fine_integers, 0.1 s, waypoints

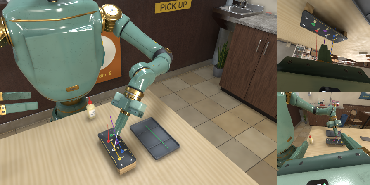R 457 -169 243, -6 96 -26, 95 13 27, 110. L 559 60 101, 31 -62 -72, 89 45 0, 0. Camera 1029 -121 607, -72 40 -57, 48 88 1
45653,-16859,24254,-11647,-16551,-12158,11000,55880,5975,10086,12764,20751,-5232,0

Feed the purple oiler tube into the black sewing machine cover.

45649,-16867,24251,-11670,-16567,-12166,11000,55737,5972,9925,12784,20728,-5215,0
